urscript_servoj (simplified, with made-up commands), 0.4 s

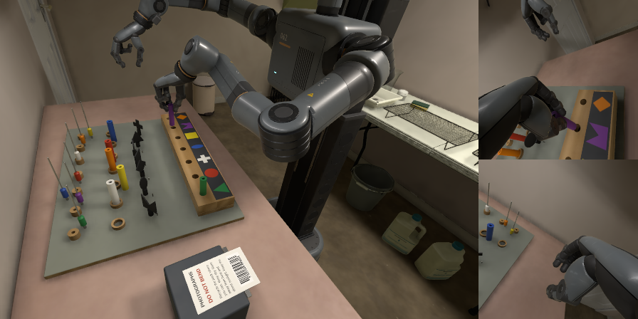R joints 27 96 -21 102 -98 59 -153, 558 -368 1021, 0 1 -100, 99 -10 0, 34, tips 16 21 123, 26 72 124, 6 73 125, -13 40 67. L joints 65 32 -71 118 41 -69 54, 470 -140 947, 3 -3 -100, -69 72 -5, 5, tips 16 -34 123, 24 -53 124, 6 -58 125, -14 -43 56. Torso joints 625. Base. Camera 621 606 1315, -40 -69 -60, -90 43 10
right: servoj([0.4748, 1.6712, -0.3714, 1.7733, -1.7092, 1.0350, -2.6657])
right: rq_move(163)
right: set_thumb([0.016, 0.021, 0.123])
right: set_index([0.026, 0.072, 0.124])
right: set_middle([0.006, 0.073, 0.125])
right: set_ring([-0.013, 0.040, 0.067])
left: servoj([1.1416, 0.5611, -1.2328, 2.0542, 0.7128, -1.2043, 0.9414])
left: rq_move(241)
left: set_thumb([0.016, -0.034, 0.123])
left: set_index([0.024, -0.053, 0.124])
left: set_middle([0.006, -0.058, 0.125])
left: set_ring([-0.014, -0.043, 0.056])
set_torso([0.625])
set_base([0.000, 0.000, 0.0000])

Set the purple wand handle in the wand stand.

right: rq_move(162)
right: set_thumb([0.017, 0.021, 0.123])
left: servoj([1.1405, 0.5533, -1.2430, 2.0504, 0.7042, -1.2095, 0.9448])
left: rq_move(255)
left: set_thumb([0.022, -0.071, 0.104])
left: set_index([0.022, -0.034, 0.115])
left: set_middle([0.006, -0.038, 0.114])
left: set_ring([-0.013, -0.042, 0.057])
set_base([0.000, 0.000, -0.0004])
